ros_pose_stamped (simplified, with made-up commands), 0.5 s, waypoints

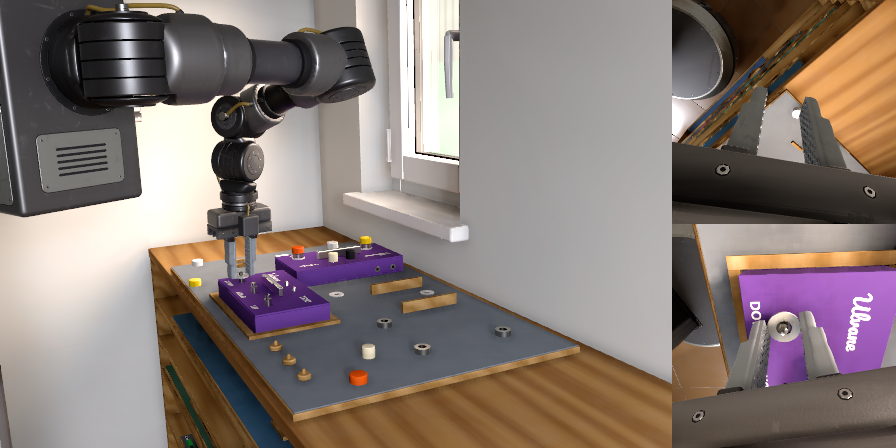R 421 -41 70, 1 7 -100, 97 -26 -1, 27. L 449 374 264, 0 0 -100, 99 14 0, 30. Base. Camera -427 -1005 420, 74 64 -21, 64 -76 -4
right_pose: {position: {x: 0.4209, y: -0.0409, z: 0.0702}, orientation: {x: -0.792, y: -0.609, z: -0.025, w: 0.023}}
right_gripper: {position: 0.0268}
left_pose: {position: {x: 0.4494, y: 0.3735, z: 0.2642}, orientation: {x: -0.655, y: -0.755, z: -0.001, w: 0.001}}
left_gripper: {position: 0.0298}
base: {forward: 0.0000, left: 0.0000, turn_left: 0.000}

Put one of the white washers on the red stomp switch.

right_pose: {position: {x: 0.4211, y: -0.0393, z: 0.0661}, orientation: {x: -0.793, y: -0.610, z: -0.002, w: 0.003}}
right_gripper: {position: 0.0004}
left_pose: {position: {x: 0.4502, y: 0.3750, z: 0.2633}, orientation: {x: -0.655, y: -0.756, z: 0.000, w: 0.001}}
base: {forward: 0.0001, left: 0.0000, turn_left: 0.000}
